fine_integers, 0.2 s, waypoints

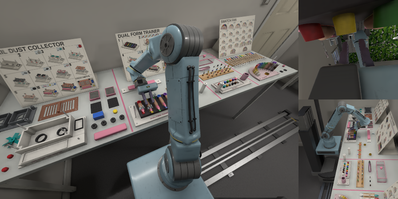R 347 26 79, -90 2 -43, -2 -100 -1, 24. Base. Camera 12 155 501, 61 -26 -75, -38 -92 0
34672,2617,7915,-26407,111,16673,2368,0,0,0

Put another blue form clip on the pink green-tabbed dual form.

37548,2941,9366,-26752,1619,14994,2799,2,-19,0
